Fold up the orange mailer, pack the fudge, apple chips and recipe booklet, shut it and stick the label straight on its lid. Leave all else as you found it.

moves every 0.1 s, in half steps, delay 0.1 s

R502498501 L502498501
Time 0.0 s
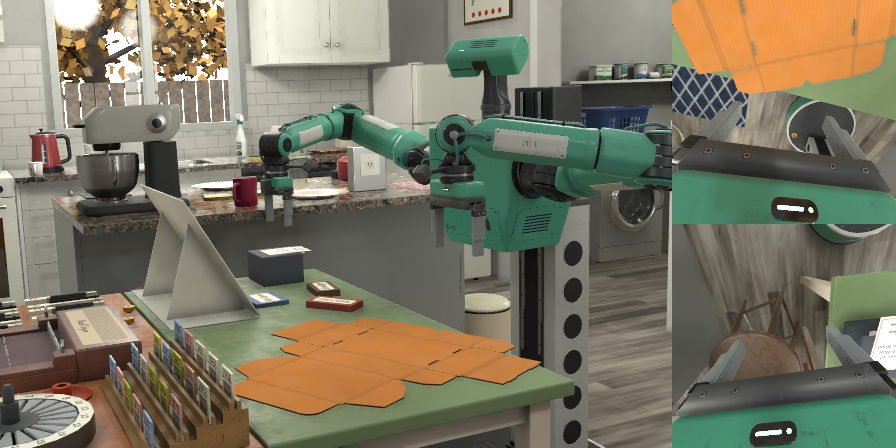C508 R458580829500600501548501413110e508513906 L554567637500600500452500588110e645527622

B502503503
B509510511
R501498498 B518520523
B525530533
L502506489 B531538541
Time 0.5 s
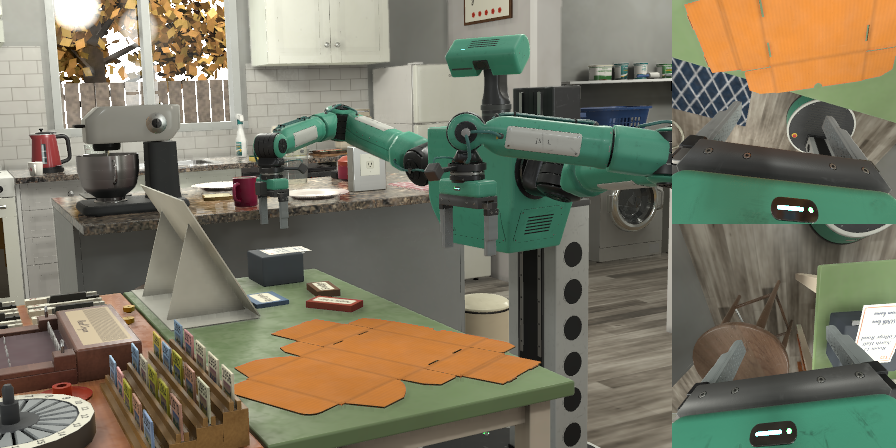C508 R454580815500600500553500415110e503513897 L559566627500600499448501585110e650527617

B536544547
B538547552
B539548553
B538547552
B535543547
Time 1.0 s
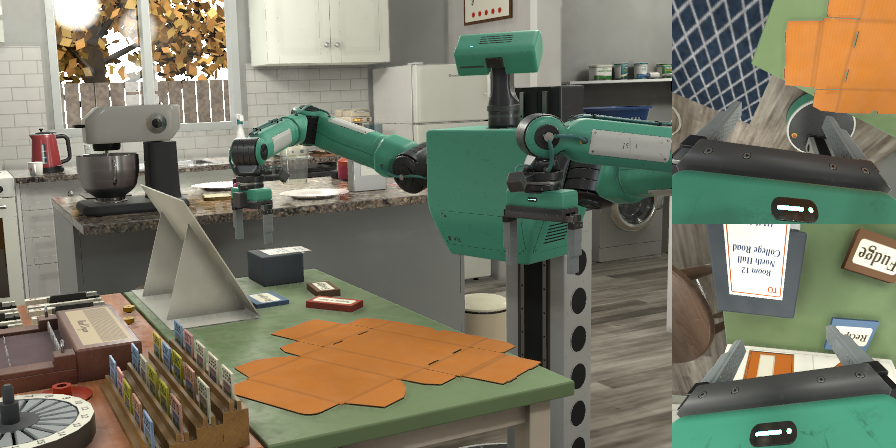C508 R447580752500600501568501426110e480513845 L585567588500600500433500574110e675527597

B530537541
B524529533
B517519522
B508509511
hold
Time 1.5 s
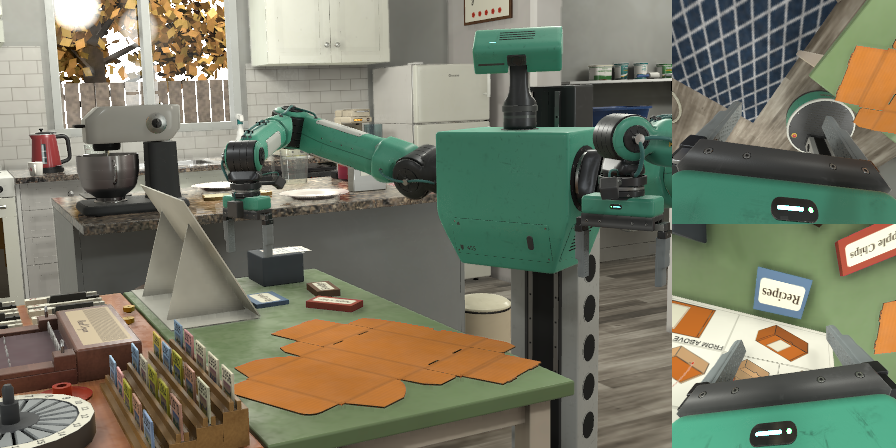C508 R449579711500600501576501435110e469513803 L607567565499600500424499565110e697527584

hold
hold
hold
hold
hold
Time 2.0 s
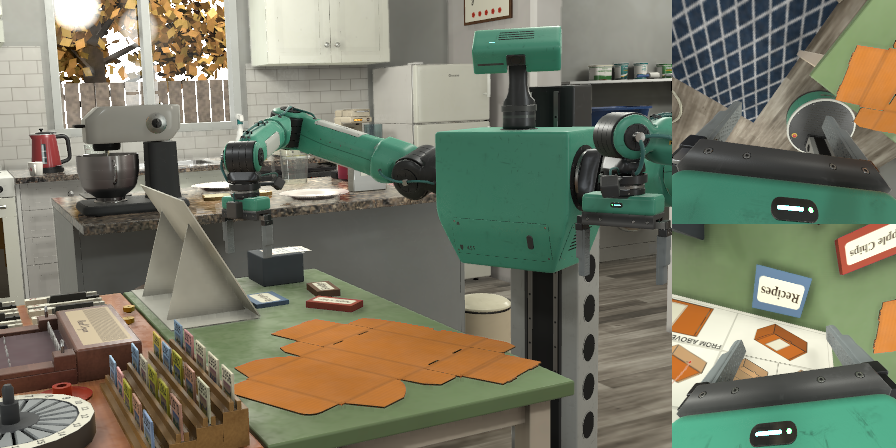C508 R449580711500600501576501435110e469513801 L606567566500600500424500565110e697527584

hold
hold
hold
hold
R501498504498502499500
R499500506498506499500
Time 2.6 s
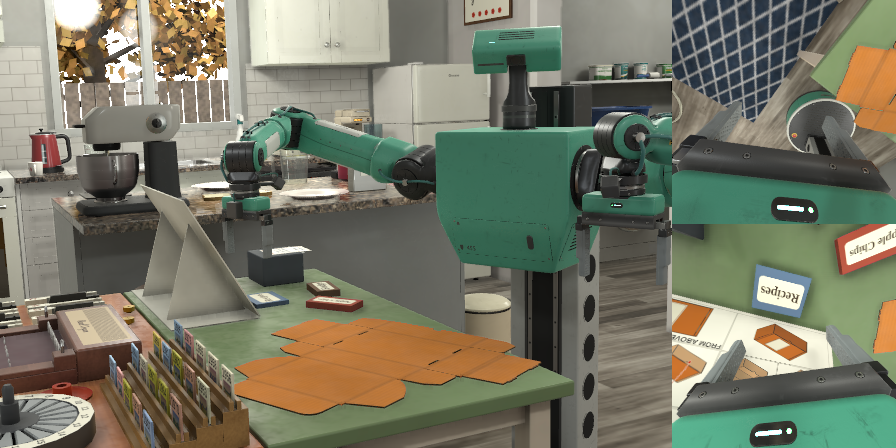C508 R449580711500600501576501435110e469513801 L606567566500600500424500565110e697527584

R500500508498506499500e502508508
R502500510497506497500e504506509
R502502510495508495500e505512513
R502502508495510495500e504520516
R502504510495512495500e504524516
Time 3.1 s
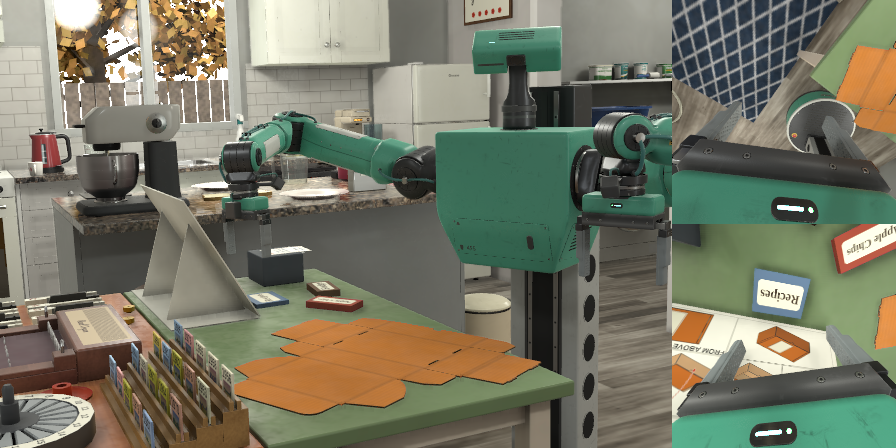C508 R449580713503600497572496431110e470517805 L606567566500600500424500565110e697527584

R504506507492512494500e506522517
R507506504492512492500
R509506502492512492500
R510508500492512492500e500542510
R511510495491512490500e500540508
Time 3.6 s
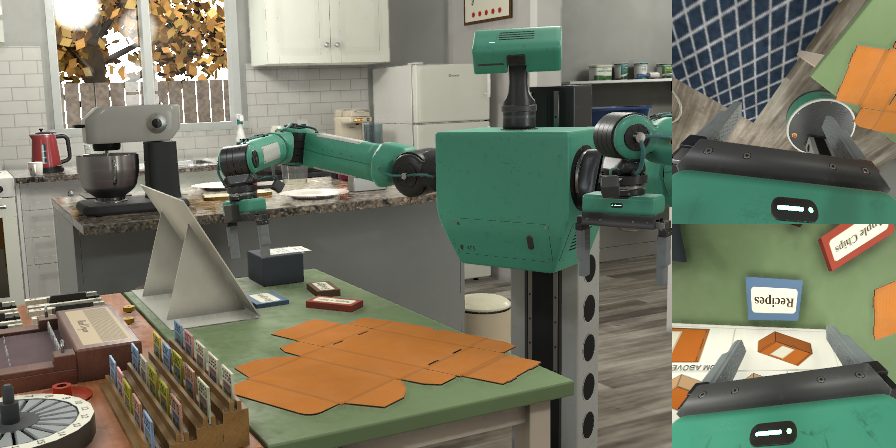C508 R450582714509599490563487424110e471526809 L606567566500600500424500565110e697527584

R516510490489512488500e499546504
R519510485488510486500e497552503
R522510478490508486500
R524510472490506486500e489562488
R526508465490504486500e488558482
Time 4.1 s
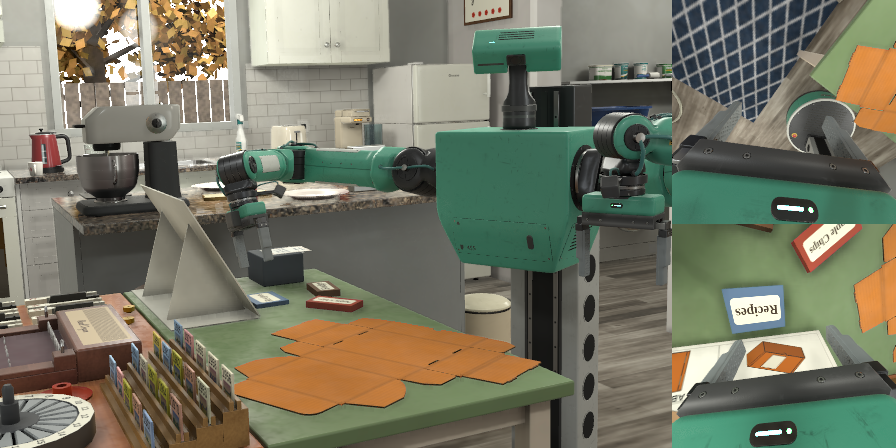C508 R454585710519596479553472420110e470539810 L606567566500600500424500565110e697527584

R529504458490504486500e486560475
R533500451490502486500e481558465
R536496444491498488500e478550458
R541492439491496488500e475548448
R545488438493496489500e476546442
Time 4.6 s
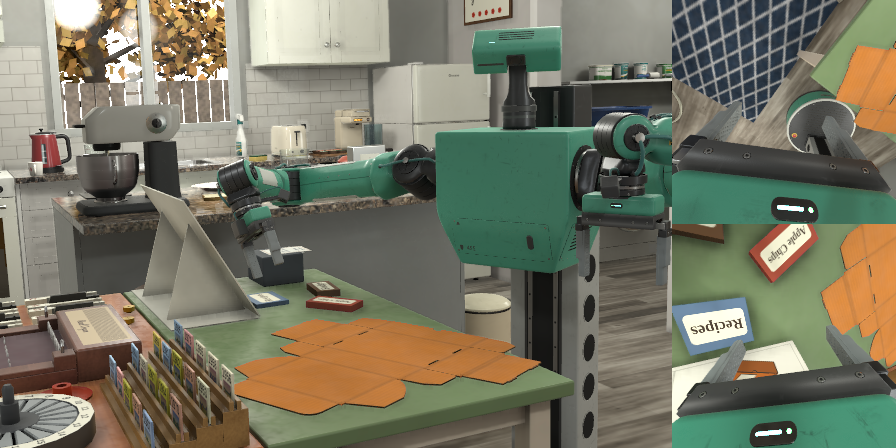C508 R462586697530591471547459422110e466553803 L606567566500600500424500565110e697527584

R547484437495494489500e474536436
R548478435496492491500e471522431
R550474434499490494500e470514425
R555472437499488496500e471506423
R555468439500486498500e472498420
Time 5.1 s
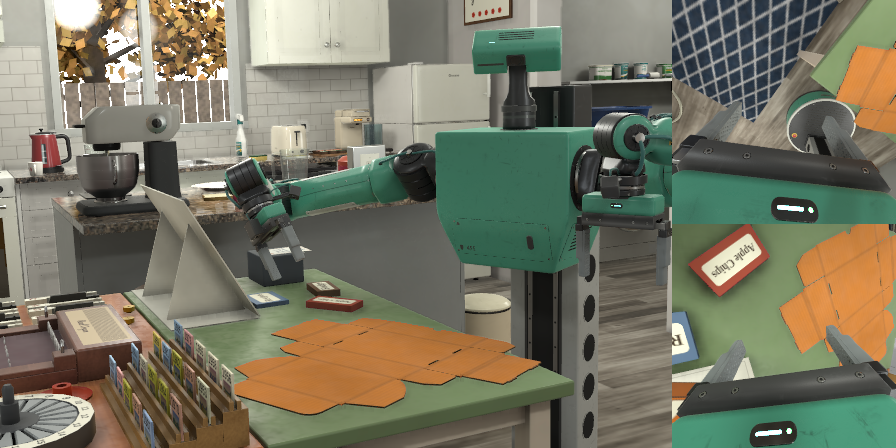C508 R474582680540587470548452426110e458561785 L606567566500600500424500565110e697527584

R556466443500486500500e474488420
R557466447502488501500e478480417
R556466451505488505500e480472416
R553466456506488507500e483462420
R551466463504488509500e487456423
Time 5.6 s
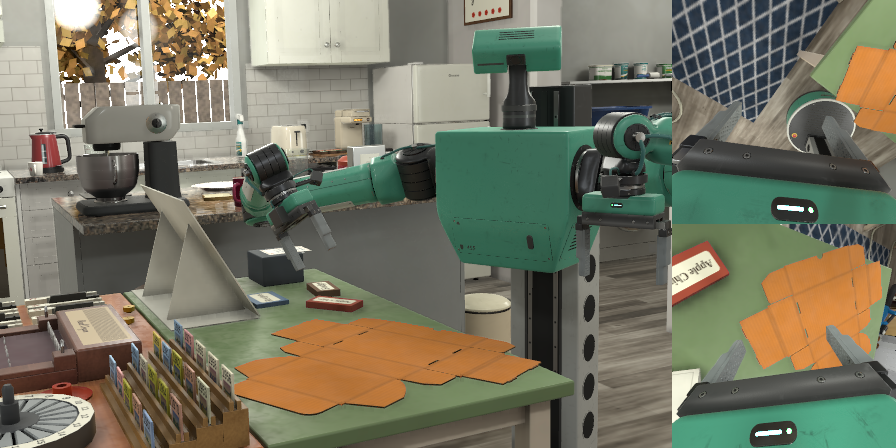C508 R489573664542588478557455432110e452557763 L606567566500600500424500565110e697527584

R550466467505490511500e491450428
R547468472507492513500e495448429
R542470478508492515500e499442435 Le498494499
R538472480506492517500e502438442 Le498496499
R535474483506494517500e504438450
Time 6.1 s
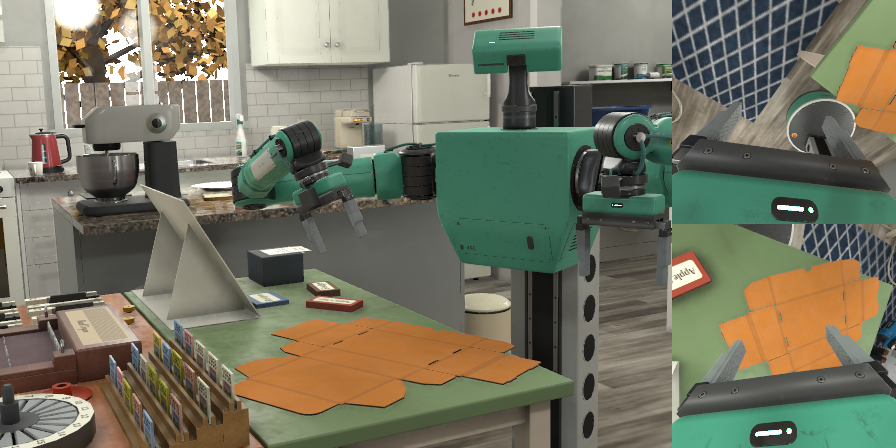C508 R502565655533593487568467435110e450542744 L606567565500600500424500565110e698527584

R530478487506496517500e509442451
R526480490506496517500e510440458
R523480492506498515500e513442462
R517480496506498515500e514450466
R514484499506500515500e516448471
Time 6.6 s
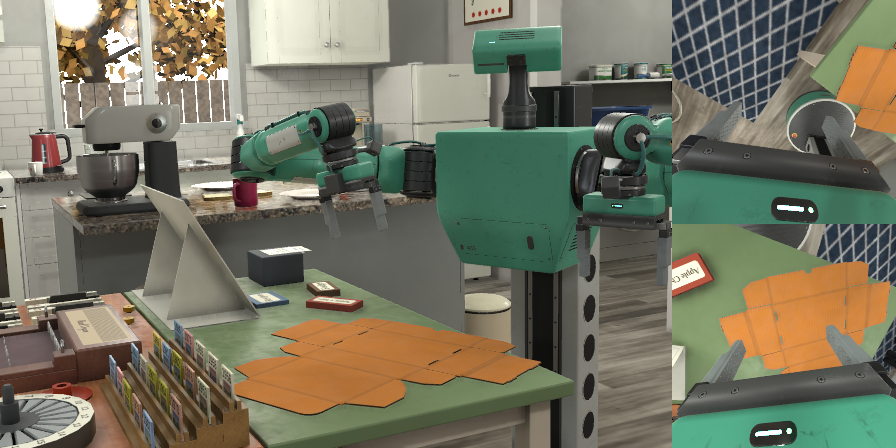C508 R510560651518598494575483436110e452525731 L607567565500600500424500565110e698527584

R512486499503500514500e517452475
R510486500503500514500e514460480
R506490501503500512500e514466482
R506492501502500510500e513472485
R504492501502502508500e510476489
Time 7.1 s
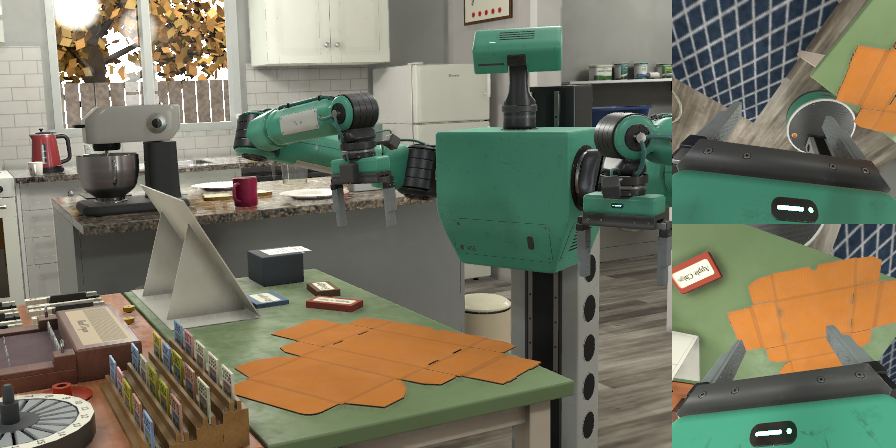C508 R512556650505600499576495436110e456513725 L607567565500600500424500565110e698527584

R502492501501502506500e508480492
hold
hold
R501498504
hold
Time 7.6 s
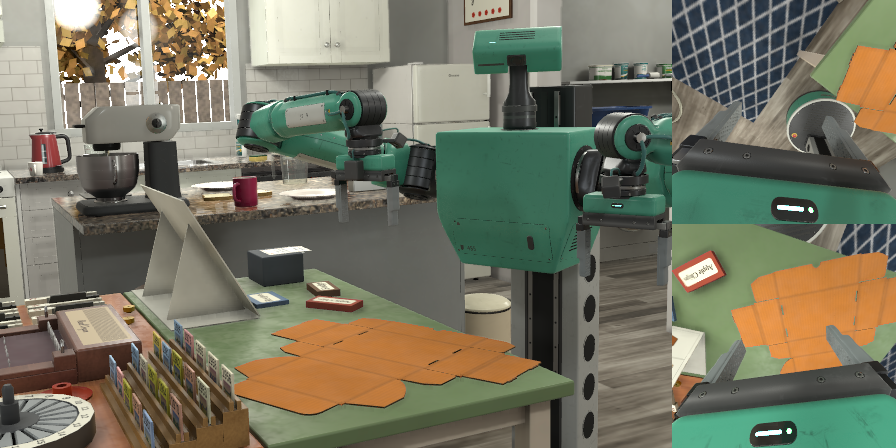C508 R513555650500600500576500435110e458509724 L607567565500600500424500565110e698527584

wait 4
R499498504
hold
hold
hold
R501512494505500497500 L493502512500506500460
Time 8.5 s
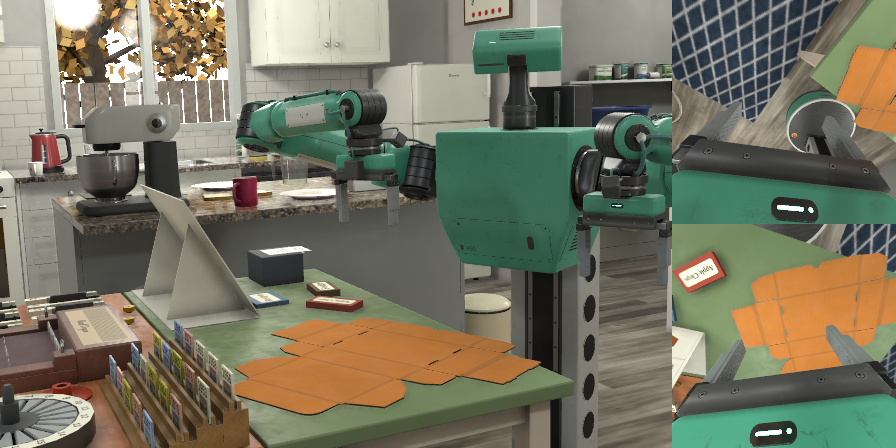C508 R513555650500600500576500435110e458509724 L607567565500600500424500565110e698527584

R504530483510500491500 L483506525500514500460
R506552466517498486500 L467514543498524500461
R506568455522498482500 L453522561496534501500
R507576451526500479500 L443526571496542499500
R508578449525500477500 L441526578498546499500
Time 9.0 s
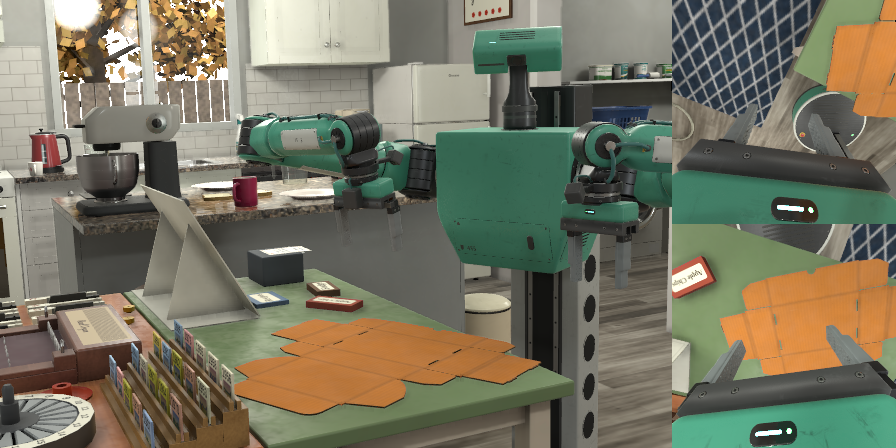C508 R515569640514597518576501435110e460519710 L597572578500600498444502583070e690525580

R508578449527500477500e525560426 L441526580498546500500e436482474
R508576449527500477500e532560427 L441528580498546500500
R510576448525500477500e538564427 L439528581498546500500
R508576449523500478500 L439528581498546500500
R508578455522500480500 L439528579498546500500
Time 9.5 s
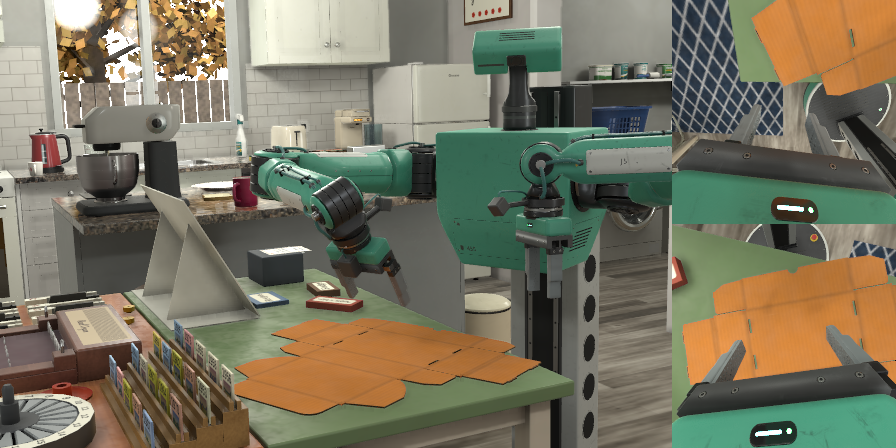C508 R517589626533586540576501435110e466533694 L582580597499600496480504598061e675522574

R506578464519500483500 L439528579498548500500
R504568481510500491500 L441528580498546500500e394494487
R503554497 L441528580498546500500e389494494
R504540507 L439528581498546500500e387502499
R502530508 L439528579496546501500e386508505
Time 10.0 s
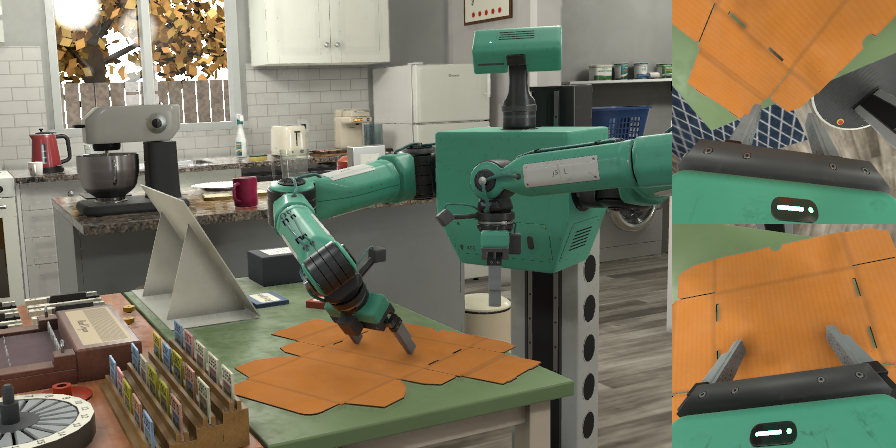C508 R518606619541576550576501435110e476548682 L566588618498600494524506597061e647520570

R501530506 L438528577498546500500e386510513
L439528572498544500500
L449524560498536500500
L463518544498528500500
L478510528500518500500
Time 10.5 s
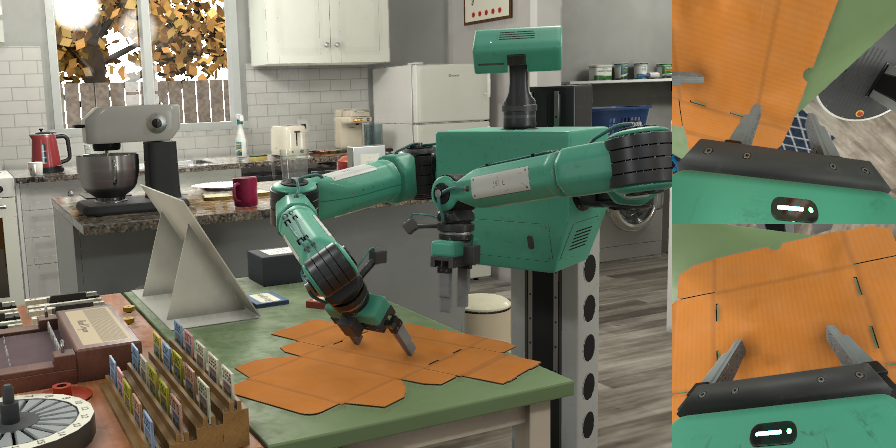C508 R518606619541576550576501436110e477549681 L551595638495600493559509580061e617523573

L487504515500510500500
L494500508
hold
hold
hold
hold
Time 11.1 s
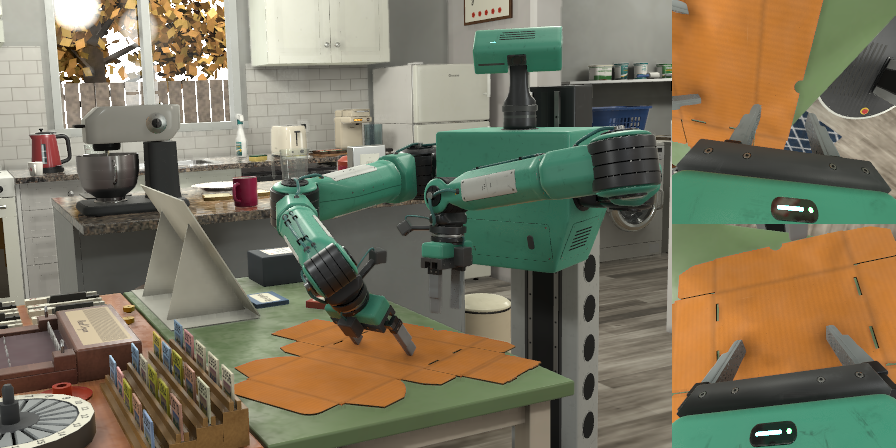C508 R518606619541576550576501436110e477549681 L549596641494600493565509576061e611524575

hold
L498498499
hold
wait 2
L500518498
L500536498
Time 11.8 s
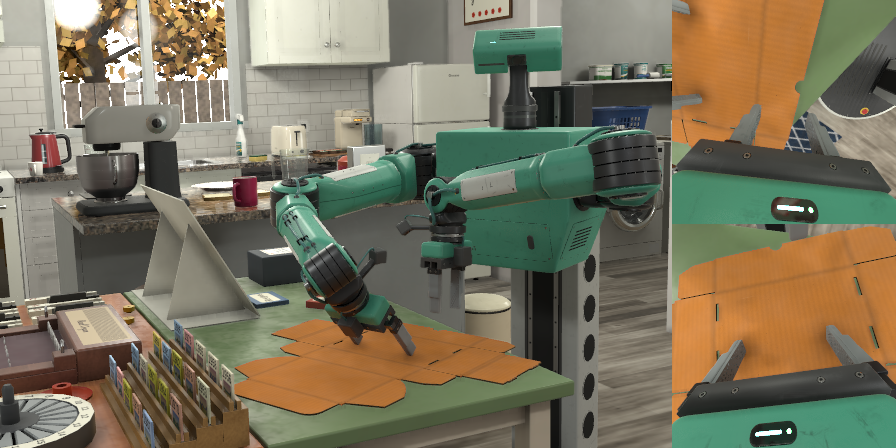C508 R518606619541576550576501436110e477549681 L548597641494600493564509576061e611524575

L499544496
L499544496
L499536496
L497526497e496512501
L492514492e501502498
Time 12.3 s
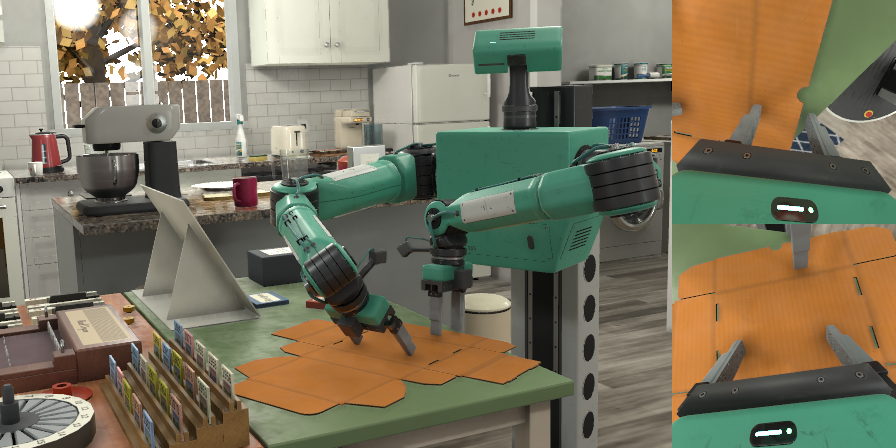C508 R518606619541576550576501436110e477549681 L548608640495600493565509576061e610531575

L487508487
L483506481
L483504479499500502500
L486498485500500500500
L489492490503498497500
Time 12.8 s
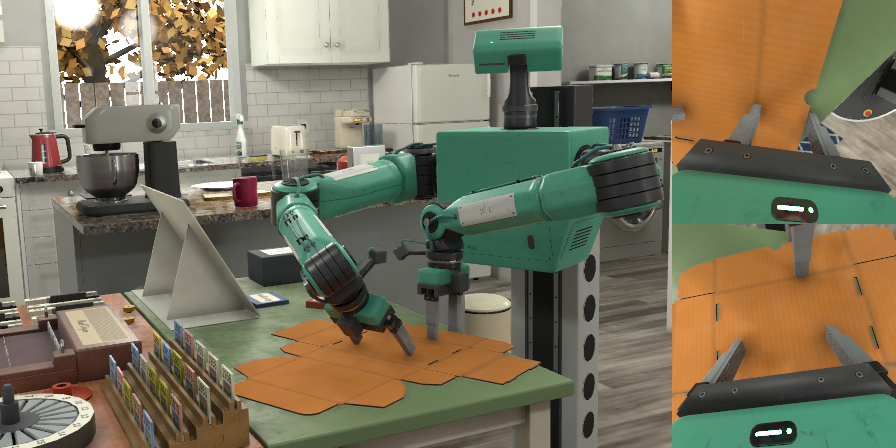C508 R517606619541576550576501435110e477549681 L546608638496600496565506575062e611531574

L490484492510500491500
L489478490516500488500
L487476487519498483500
L484476485522498480500
L481478482524498480500
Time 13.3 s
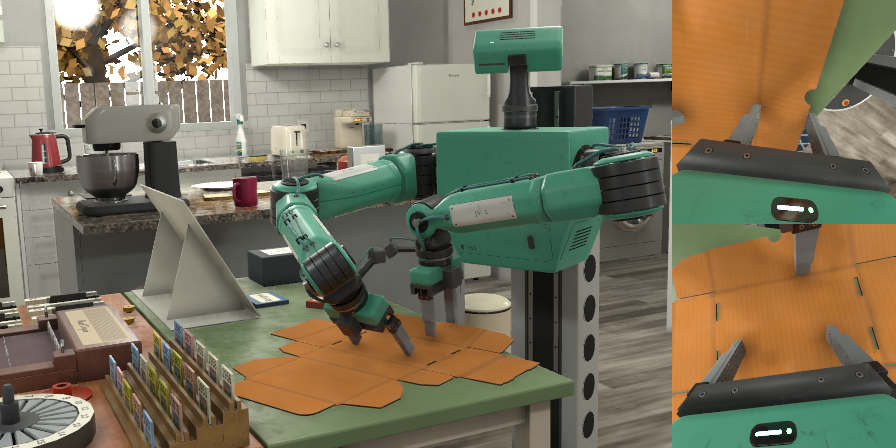C508 R517606619541577549576501435110e477549681 L545604636510599510565486575061e612532574

L492478492522500482490
L509474512500500502500e508482498
L526476533475500523500e509450502
L532504540456500538500
L526534533449500543500
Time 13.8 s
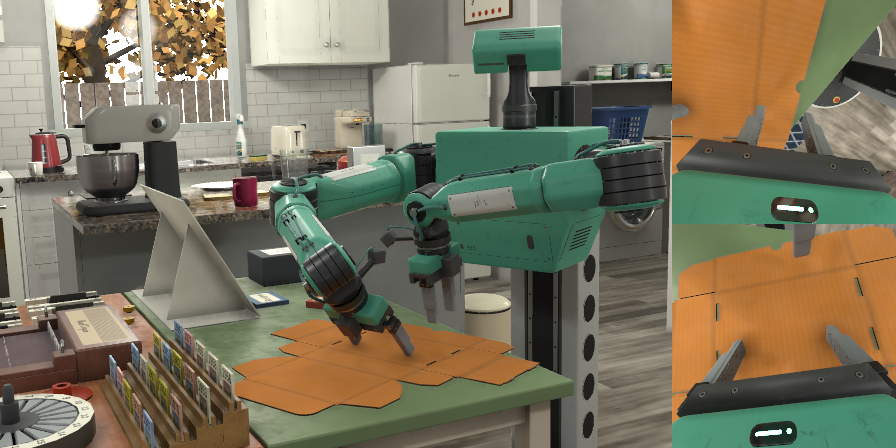C508 R517606619541577550576501435110e477548681 L547598638507599508565489576051e613529574

L512540516459500535500
L496530499475500523500
L483512481483500516500
L476494471485500514500
L474472469482500512500
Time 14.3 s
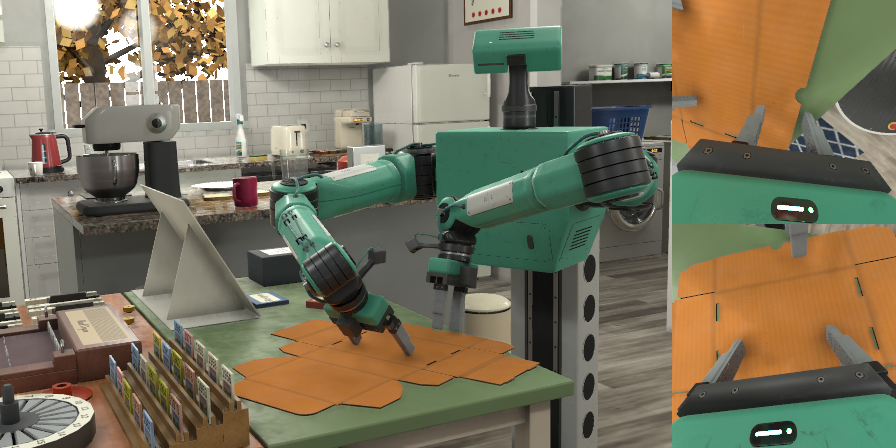C508 R517606619541577550576501435110e477549681 L547605638480595478562530573051e607524577

L475454471482500512500
L472450470484500512500e507462504
L471458466490500509500e513468503
L466474461493500506500e514482499
L463488458
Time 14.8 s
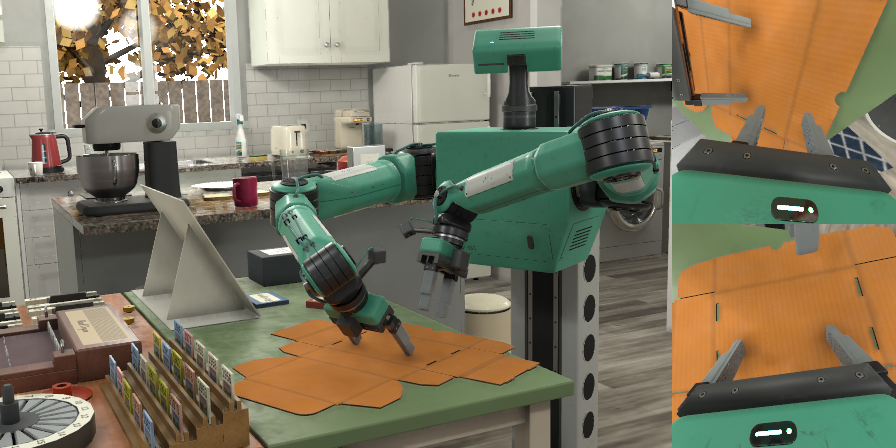C508 R517606619541577550576501435110e477549681 L540595630472590467558543568051e608517578

L462504456497500503500
L465518457497500503500
L471526466497500503500
L480528476
L489518488
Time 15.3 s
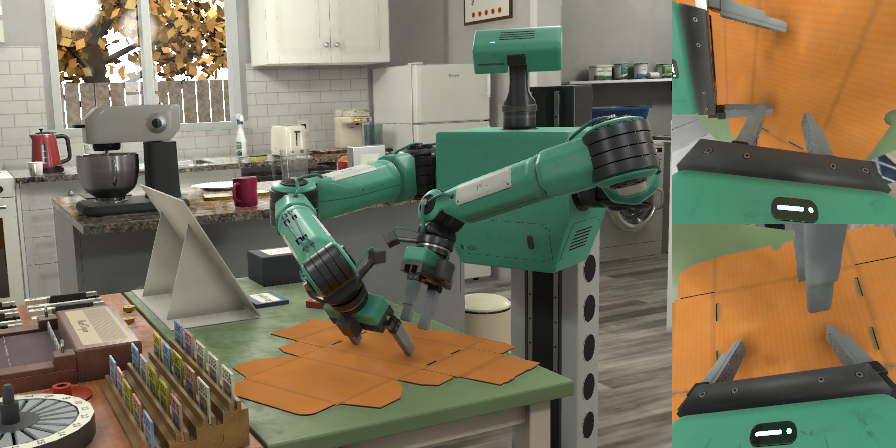C508 R517606619541577550576501435110e477549681 L531598619470588464557547567051e610519577

hold
hold
L500500502
hold
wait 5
L525502508503500497500
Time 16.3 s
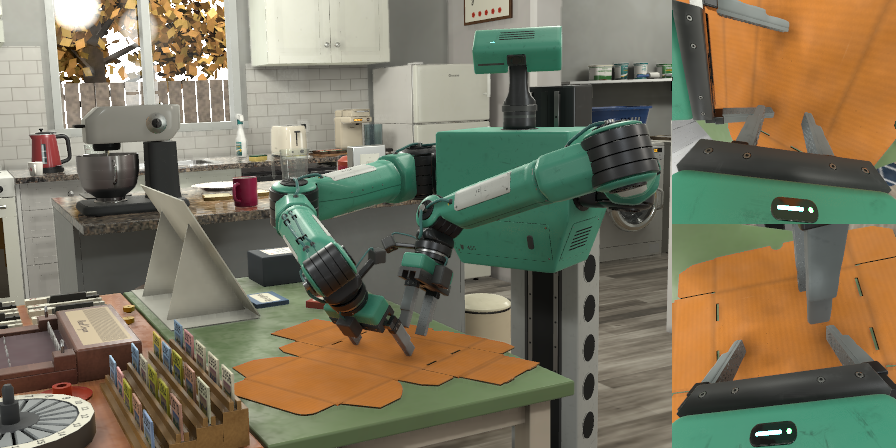C508 R517606619541577550576501435110e477549681 L530600619469588464557547567051e609521576

L551502514509502494500e533496490
L579502520514502488500e552494483
L601502525515500486500e565500480
L610502529517500486500e572500483
L606504528517502486500
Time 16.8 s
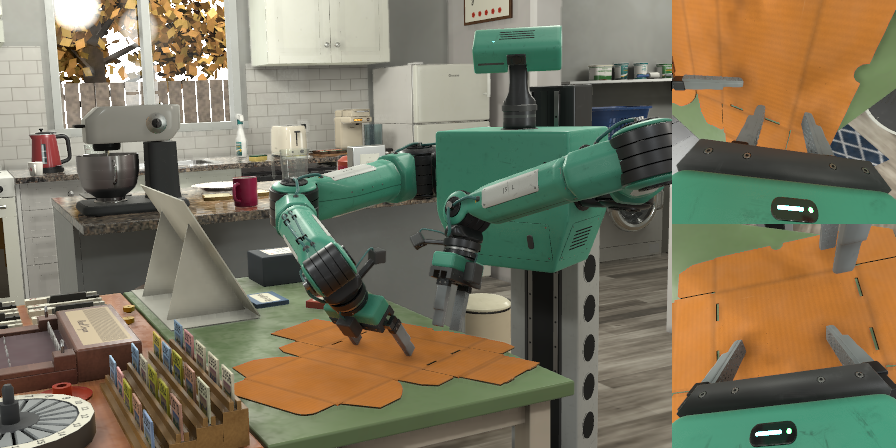C508 R517606619541577550576501435110e477548681 L549600623477594474561535571051e620520573

L577516520512502489500
L546530511
L519538504
L502538500498500500500
L490522492495500503500
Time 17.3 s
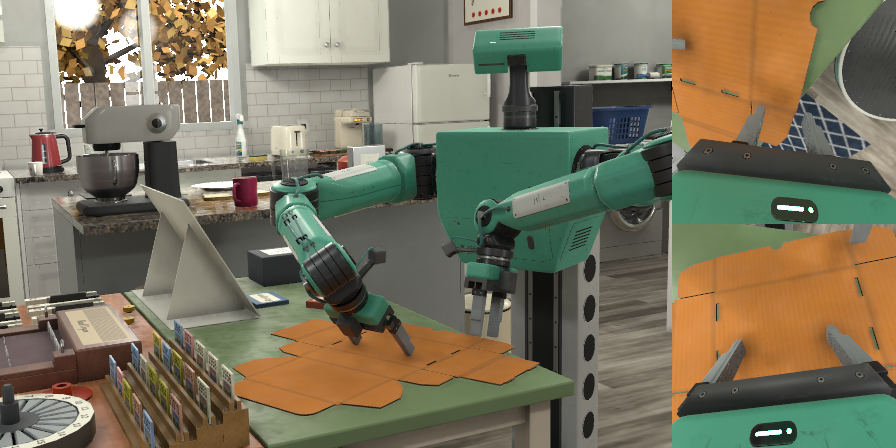C508 R517606619541577550576501435110e477549681 L564607627482596480564527572051e631524570

L486504485493500506500
L488490486
L492484494
L493480496
L490476492
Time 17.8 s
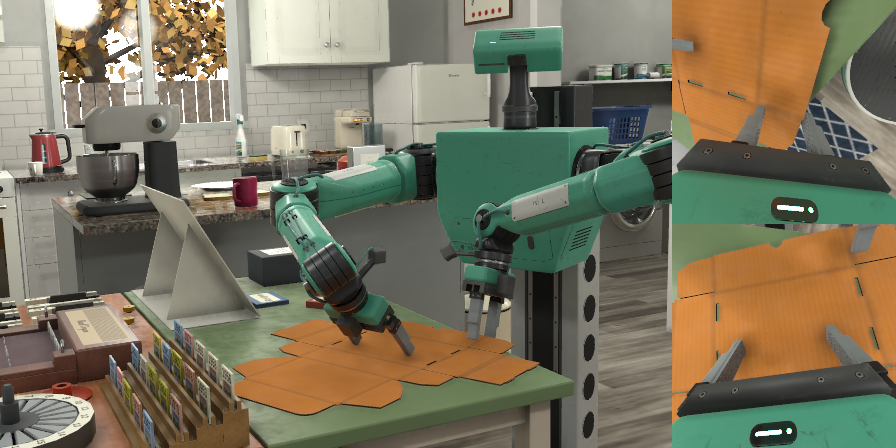C508 R517606619541577550576501435110e477549681 L562606624480595477563530571051e631524570

L487470489497498503500
L484466485495498505500e509474502
L481466480493500506500
L474468477492500508500
L459472477490498511500
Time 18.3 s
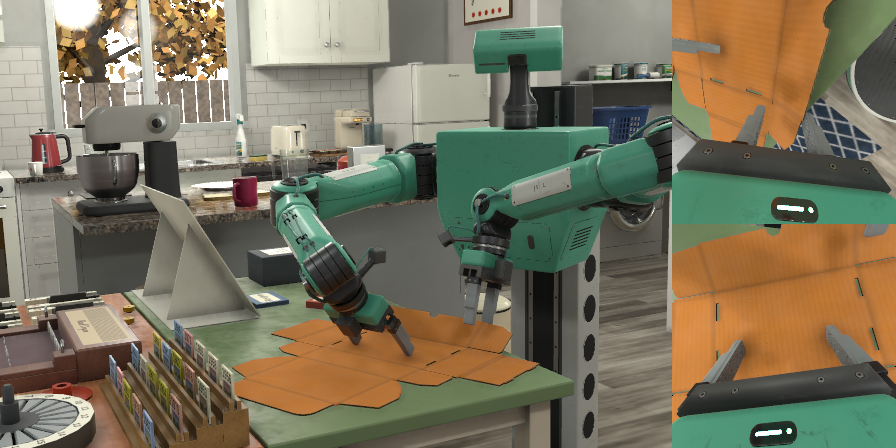C508 R517606619541577549576501435110e477549681 L560599622478594475563533570051e633520571

L445472478488498511500
L435480479488498511500
L435490479490500509500
L437502476491500506500e461502507
L440516473493500506500e466510504
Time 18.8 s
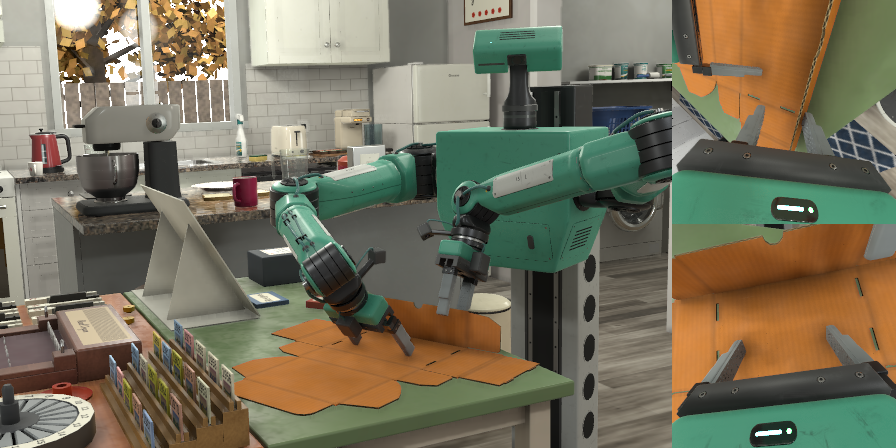C508 R517606619541577549576501435110e477549681 L546594616471590467560544567051e626517572

L453526474e476518502
L466530477e482522500
L481522488e491516498
hold
hold
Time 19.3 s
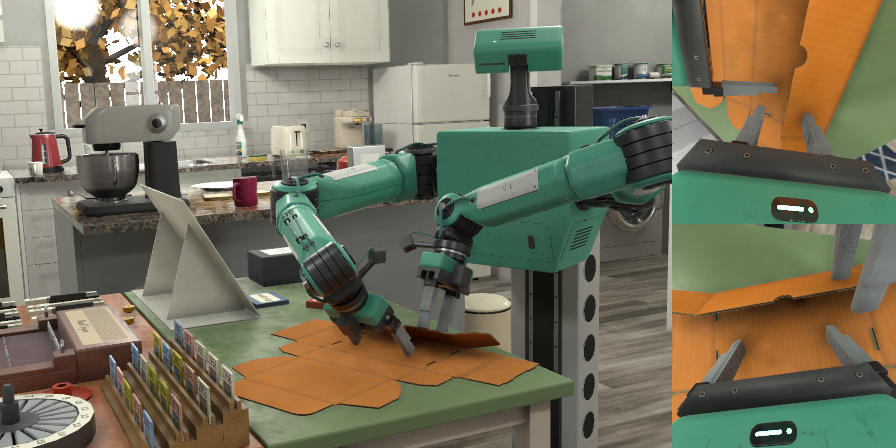C508 R517606619541577549576501435110e477549681 L538599612471589466559545566051e621520573

hold
hold
hold
hold
hold
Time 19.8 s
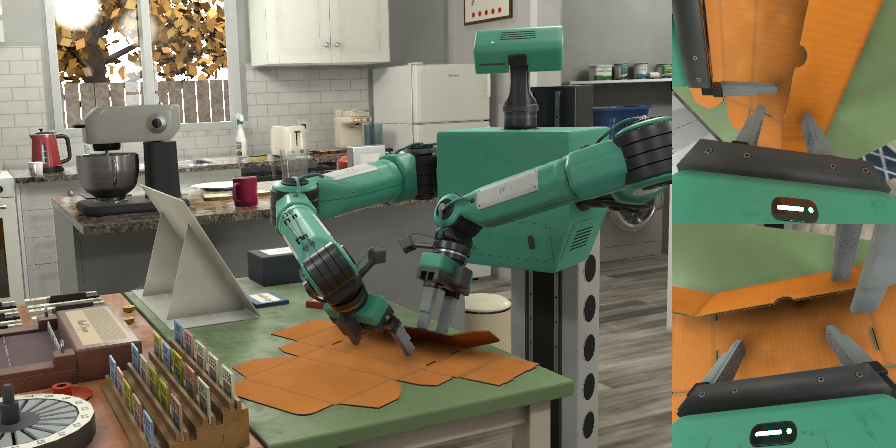C508 R517606619541577549576501435110e477549681 L538599612471589466560545566051e621520573

hold
hold
hold
L491508496499498504500
hold
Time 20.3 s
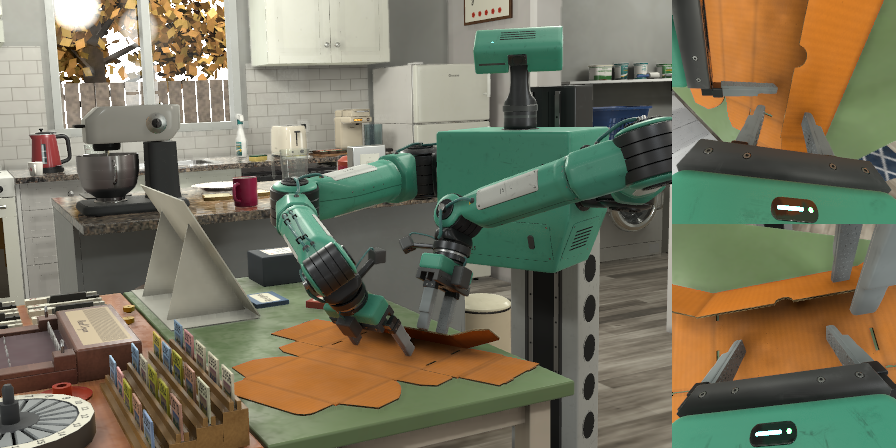C508 R517606619541577549576501435110e477549681 L538599612470589466559545567051e621520573

hold
hold
hold
hold
hold
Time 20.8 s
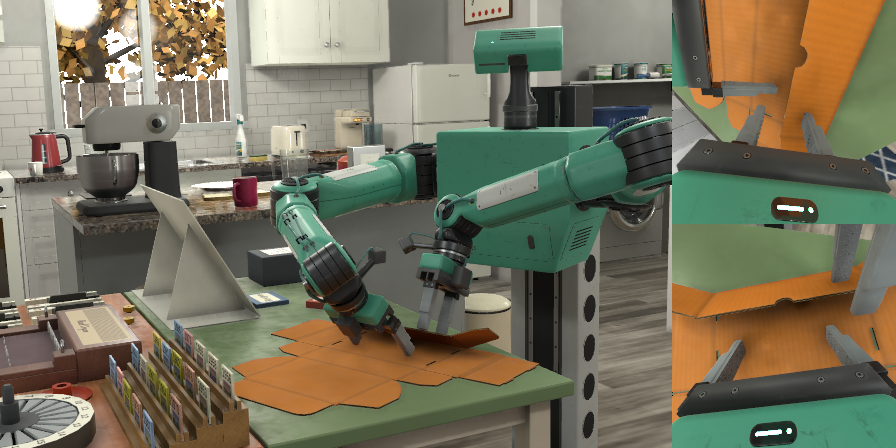C508 R517606619541577549576501435110e477549681 L538599612470589466559545567051e621520573

L497492515504500499500
R506526509 L505480536511502493482
R503508503498500499500 L517486562521502483500
R500486498498502499500 L527500576525500477500
R498466499 L523510569522500482500e475506506
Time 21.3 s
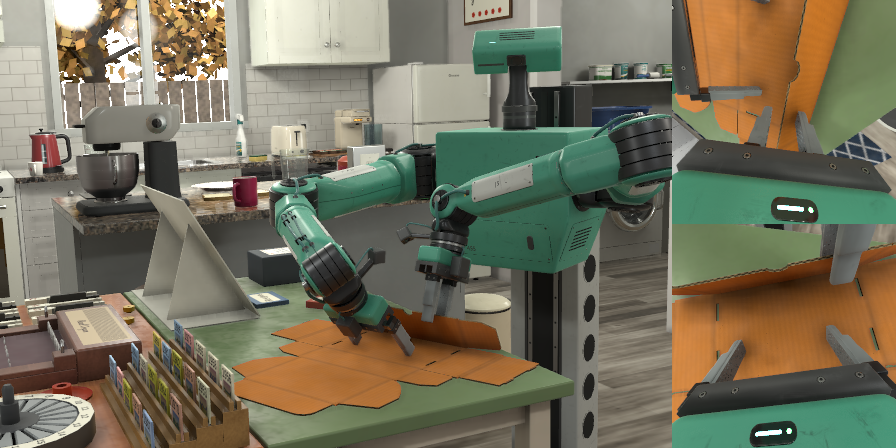C508 R517606618541576549576501435110e477549681 L540597621479595476563532570033e619518574

R500454502 L518514549514500488467
R501468504 L511508528
L505504511
R500500500500502500500
R504500499 L502502500
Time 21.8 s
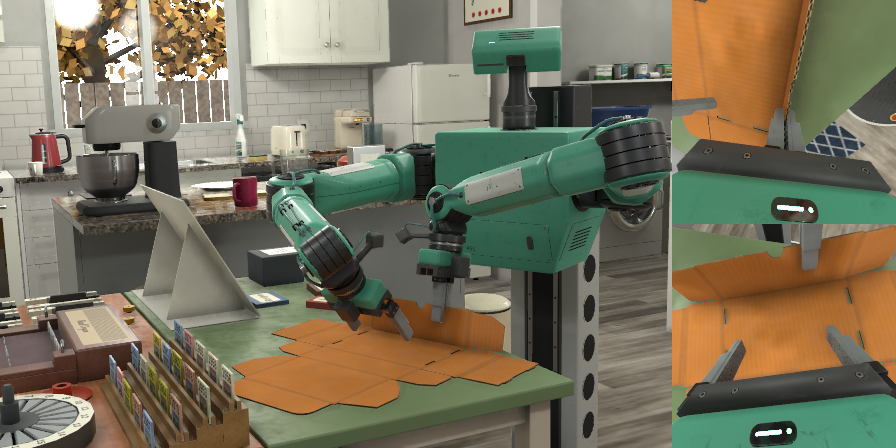C508 R517599618542577548575500434110e475546682 L544599629486598484565521573002e615519575

R513500495500498500500 L511502493502498500500
R524500488e520498481 L522502489
R527500483500498500500 L525502486500498500500
R523498486 L524502488500498500500
R513500495 L517502492
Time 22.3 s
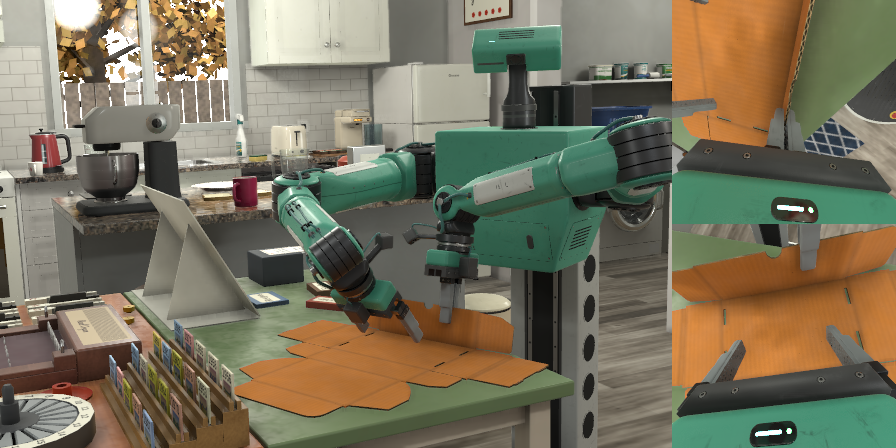C508 R521599615541577549576500435110e478545679 L548599627486598484565521573002e619519573

L509502496500498500540
L504502499500498500540
L502500500500500500531
hold
L500494502
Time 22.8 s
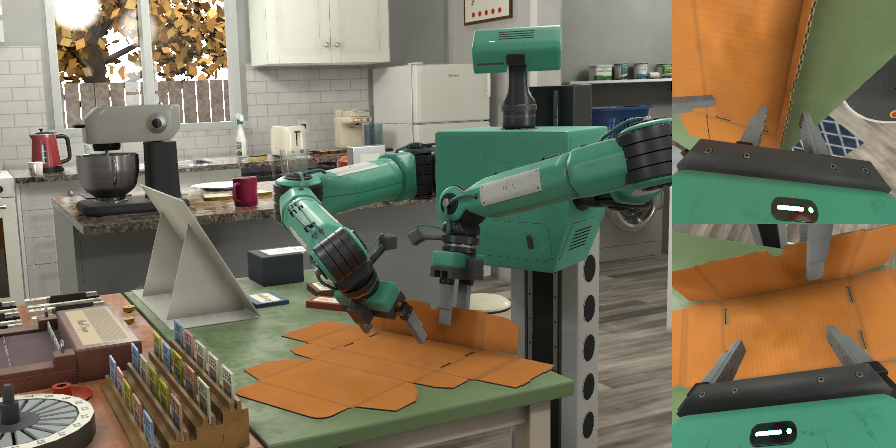C508 R522599614542577549576500435110e480545678 L549599625486598484564521574044e622520573

L501476506
R499500504497500503460 L506452501502498500500
R496504515483500514460 L516436473504492499500
R493508529466500529471 L527436442508486498514
R494508534458500537500 L529460415509486496500
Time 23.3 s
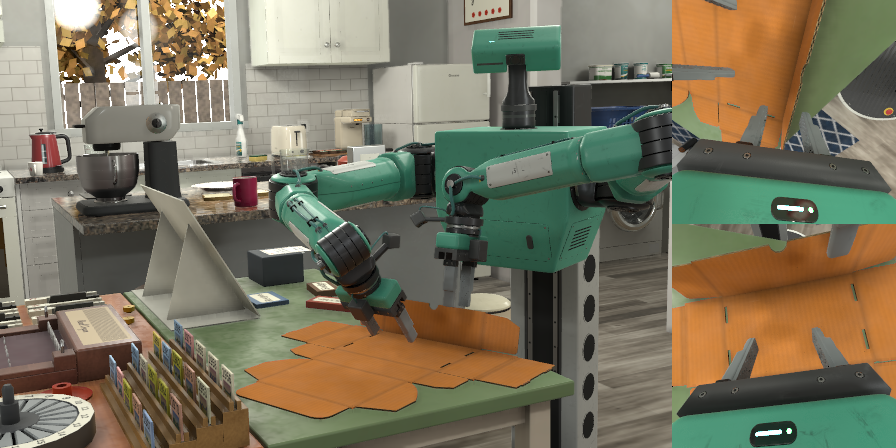C508 R521601616535584542576500435066e477544680 L552588621487598486561519577045e628515572

R498510535456500538500e456450556 L526486395511486493500e583512492
R505510536454500538500 L522502386510486491500
R509508537454500540500 L512508386510486491500
R511508536456500539500 L483514397509490494500
R510510533459500535500 L452520405505492495500e464516496
